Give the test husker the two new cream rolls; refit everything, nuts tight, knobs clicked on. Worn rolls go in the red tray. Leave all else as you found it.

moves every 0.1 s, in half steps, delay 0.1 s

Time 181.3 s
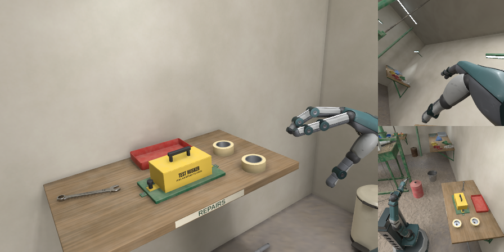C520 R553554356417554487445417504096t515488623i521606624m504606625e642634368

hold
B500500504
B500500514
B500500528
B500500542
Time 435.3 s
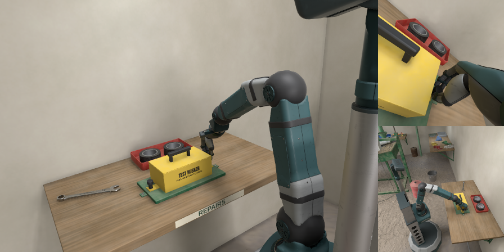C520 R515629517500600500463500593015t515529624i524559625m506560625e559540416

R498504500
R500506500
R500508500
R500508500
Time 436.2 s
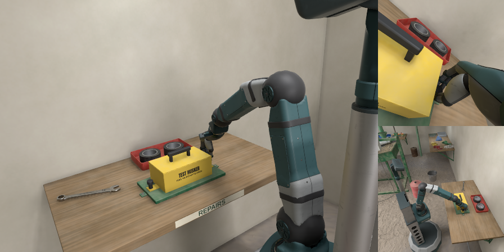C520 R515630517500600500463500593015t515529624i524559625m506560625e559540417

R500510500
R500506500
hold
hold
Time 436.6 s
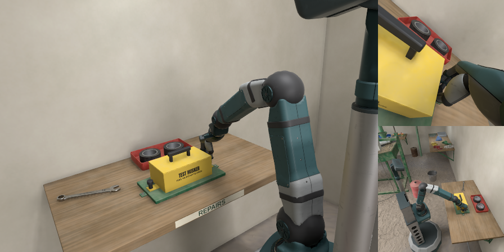C520 R515632516500600500463500593015t515529624i524559625m506560625e558541418

hold
R500502500t501509498i499495499m500496499
Rt500501500i500499500m500499500
Rt500498500i500502500m500502500
R500498500t500496500i500504500m500504500
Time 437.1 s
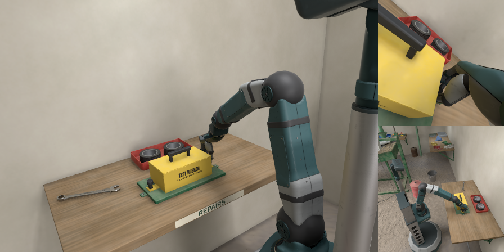C520 R515633516500600500463500593017t515528625i524559626m506561626e558541418

R500492500t500491500i501514500m500512500
R500484500i500513500
R500480500t500497500i499508500m500506500
R500478502
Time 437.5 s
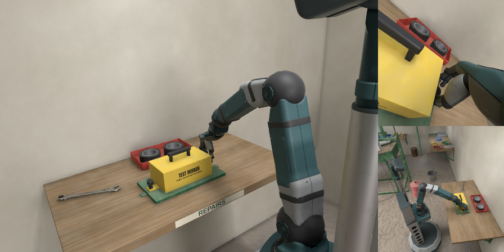C520 R515630517500600500463500593037t515520624i524572626m506572626e559540417

R497486510i500499500
R493494521
R492502525
R491502524
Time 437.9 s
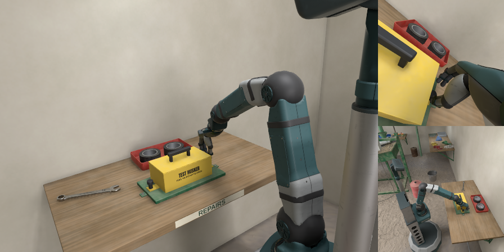C520 R514628519500600500463500593037t515521624i524572626m507572626e558541418

R496504515
R499508506500500500500
R500512500
R500520498t500501500
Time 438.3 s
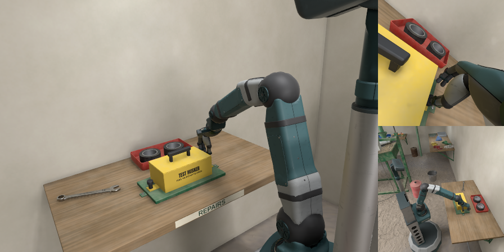C520 R513629522500600500463500593037t515521624i524572626m506572626e557542421

R500528500
R500534500
hold
R502534500
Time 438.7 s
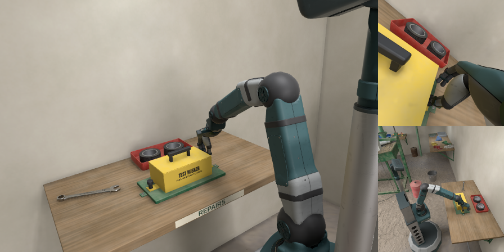C520 R513629522500600499463501593037t514520624i524572626m507572626e557542422

Rt501502501
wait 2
R500520502t502501501
R500508502
R502498502t502501501
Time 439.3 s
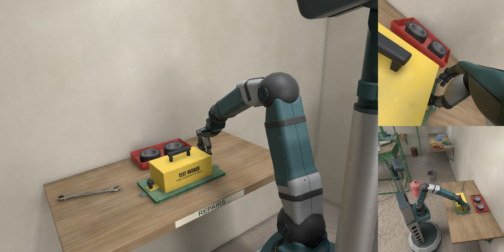C520 R513629522500600498463502593036t514521624i524572626m507572626e557542422

R504488497
R506488487
R508494475t500500499
R510500470
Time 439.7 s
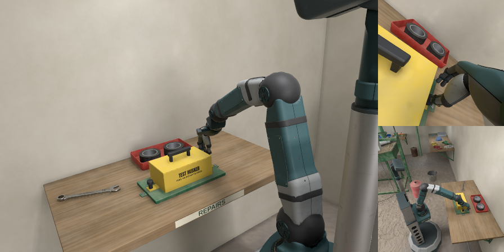C520 R514627521500600499463501593035t516522625i524572626m507572626e558541420

R508504475t499499500
R506510485t499499500
R501514496
R500518500
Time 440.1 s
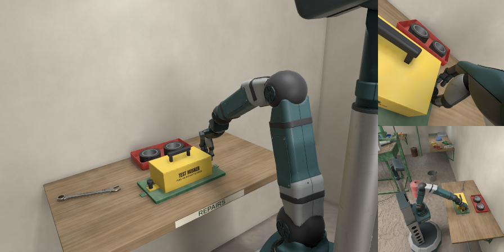C520 R515628516500600500463500593036t515521625i524572626m506572626e559540415

R500518500
R500514500
R500510500
R500506500
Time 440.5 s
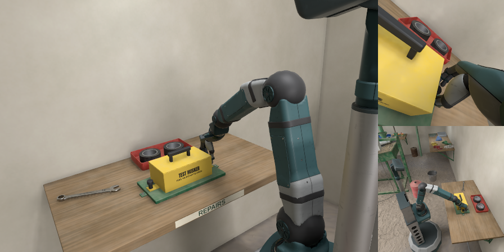C520 R515632516500600500463500593036t515521624i524572626m506572626e559540417

hold
hold
Rt500505500i500493500m500494500
hold
Rt500505500i500493500m500494500
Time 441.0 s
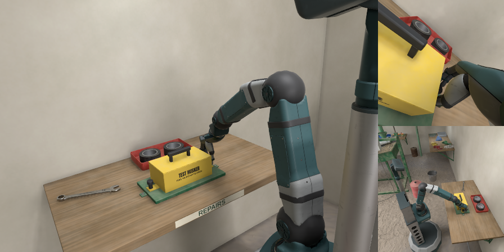C520 R515633516500600500463500593033t515522624i524570626m506571626e559540417

Rt500504500i500493500m500494500
Rt500504500i500493500m500494500
Rt500504500i500498499m500497500
Rt500505500m500500499
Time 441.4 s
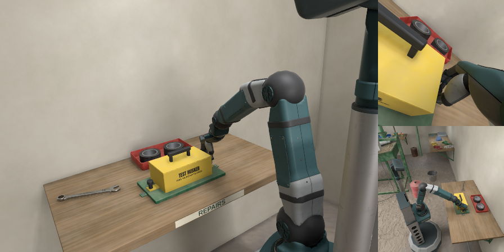C520 R515632516500600500463500593020t515528624i524562626m507564626e559540417

Rt500501500i499496499m500498499
Rt500506498i499492498m500494498
Rt501512496i498488497m499490497
Rt501517494i498487496m499489496
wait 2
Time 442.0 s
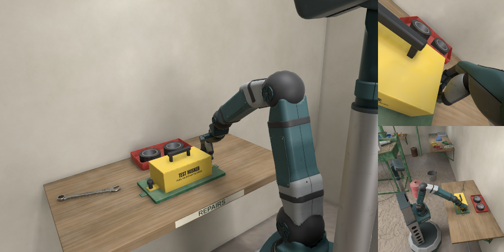C520 R515633516500600500463500593015t515531624i525560626m506562626e559540417

hold
hold
R500498498
R500496500
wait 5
Rt501509497i498495498m500495498
R500498498t500501500i500500501m500499500
Rt500498500i500502500m500502500
R500496498t500496500i500504500m500504500
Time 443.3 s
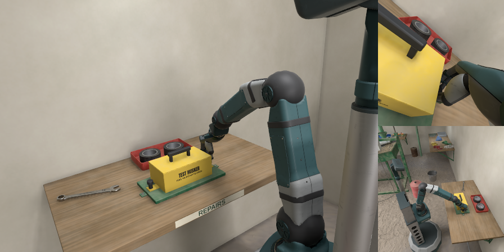C520 R515632516500600500463500593017t515530624i525561627m506563626e559540417

R500486500t500490500i501513499m500510499
R500474500t500484500i499520499m500518499
R502456498t500488500i499515499m500514499
R502436498i499507500m500507500
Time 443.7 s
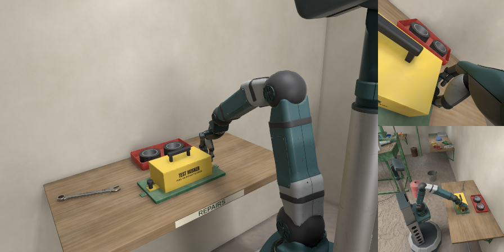C520 R515628516500600500463500593045t515517624i525577626m506577625e559540416

R505414493
R508402487498500498500
R517406475493500497500
R523420464492502497500
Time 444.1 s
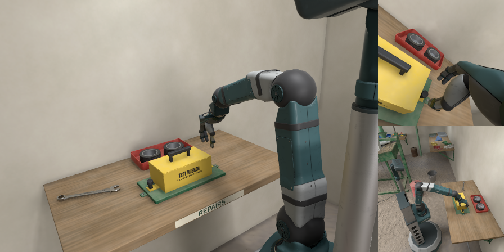C520 R517609514501600499463501593052t515513624i524581626m506581625e562539409

R531448453492504497500
R536476444492504497500
R536500442492504497500
R535514446493504497500
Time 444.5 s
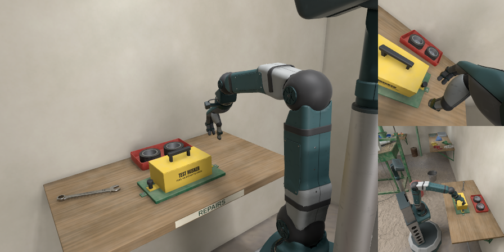C520 R524600503502600493466507594052t515513624i524581626m506580625e566538399

R522514469
R507506491498500498500
R500502502
hold
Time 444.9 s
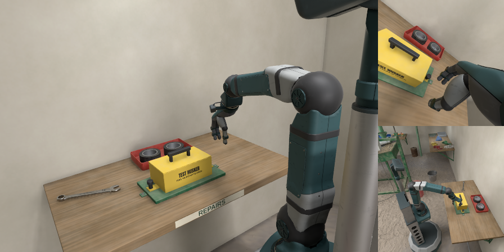C520 R527602497503600491467510594052t515513624i524581626m506580625e568538393

hold
hold
R500500500
hold
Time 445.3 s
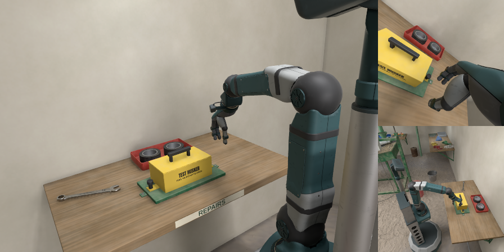C520 R528602497504599491467510594052t515513624i524581626m506580625e568538393

hold
hold
hold
hold
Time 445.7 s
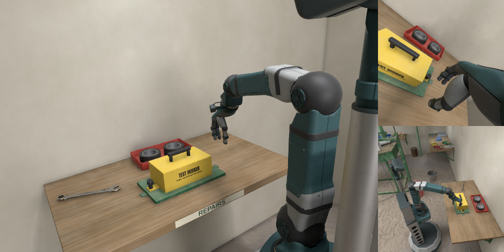C520 R528602497504599491467510594052t515513624i524581626m506580625e568538393

done
